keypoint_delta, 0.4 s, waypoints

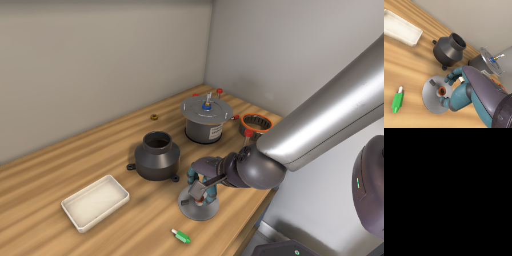R 60 442 338, -1 100 3, -51 -3 86, 39, tips 15 20 124, 24 74 126, 6 74 125, -10 40 66, -22 39 60. Base. Camera 483, 5 58 81, 100 -8 0

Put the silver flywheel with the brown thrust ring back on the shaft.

R498523500502500495498500503t500500500m500500500r499500500l500500500 B500500500
